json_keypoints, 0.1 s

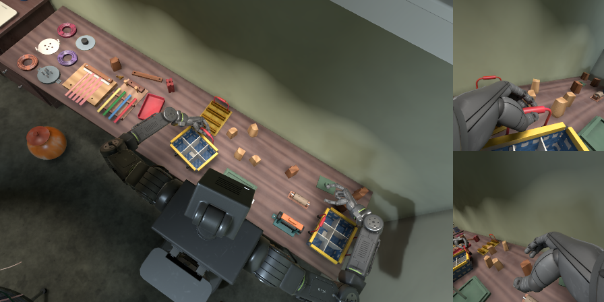R 471 -329 262, -21 79 -57, 96 26 0, 46, tips 13 10 105, 20 69 106, 5 69 106, -8 34 55, -18 33 50. L 458 272 137, -13 -77 -62, -98 19 -2, 2, tips 17 -32 103, 24 -51 106, 6 -42 104, -9 -36 47, -18 -35 43. Base. Camera -28 -17 1370, 35 12 -93, 54 -84 10
{"right": {"points": [496.1, -424.4, 330.6, 438.7, -338.1, 261.8, 502.3, -320.8, 262.0], "thumb": [12.6, 10.0, 104.6], "index": [19.7, 68.5, 105.6], "middle": [5.0, 68.6, 105.5], "ring": [-8.5, 34.1, 55.3], "little": [-18.4, 33.1, 49.9]}, "left": {"points": [474.3, 364.6, 211.9, 447.4, 274.0, 137.3, 468.9, 269.9, 137.7], "thumb": [16.9, -32.3, 103.2], "index": [23.6, -51.2, 106.3], "middle": [5.8, -42.3, 103.6], "ring": [-8.9, -35.9, 46.8], "little": [-18.5, -35.4, 43.0]}, "base": [0.0, 0.0, 0.000]}

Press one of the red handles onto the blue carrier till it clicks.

{"right": {"points": [495.6, -425.0, 330.7, 437.9, -338.6, 262.0, 502.0, -321.2, 262.2], "thumb": [12.6, 9.4, 104.5], "index": [19.7, 68.7, 105.6], "ring": [-8.5, 34.2, 54.7], "little": [-17.9, 33.2, 49.1]}, "left": {"points": [473.8, 363.8, 212.6, 447.6, 273.5, 137.4, 467.2, 269.7, 137.8], "thumb": [17.1, -61.7, 86.8], "index": [16.0, -29.7, 97.1], "middle": [3.7, -31.1, 96.2], "ring": [-9.1, -36.1, 46.5], "little": [-18.2, -35.4, 43.1]}}
